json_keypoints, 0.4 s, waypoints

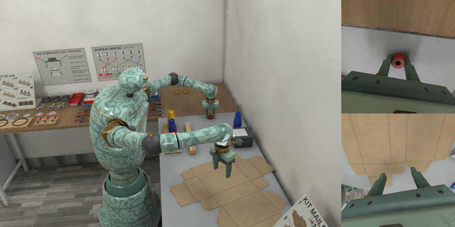R 639 -320 181, 1 1 -100, 73 -68 0, 66. L 533 435 16, -1 0 -100, 99 14 -1, 35. Base. Camera 655 -1305 1045, -20 85 -49, 98 20 -6
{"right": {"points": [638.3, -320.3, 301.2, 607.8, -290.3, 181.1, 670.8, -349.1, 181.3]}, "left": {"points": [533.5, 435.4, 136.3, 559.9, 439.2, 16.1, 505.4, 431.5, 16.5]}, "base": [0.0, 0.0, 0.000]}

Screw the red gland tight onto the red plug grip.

{"right": {"points": [638.3, -320.6, 301.2, 607.7, -290.5, 181.1, 670.7, -349.3, 181.3]}, "left": {"points": [533.2, 433.9, 151.7, 554.4, 437.3, 31.5, 510.2, 430.5, 31.8]}, "base": [0.2, 0.1, 0.000]}
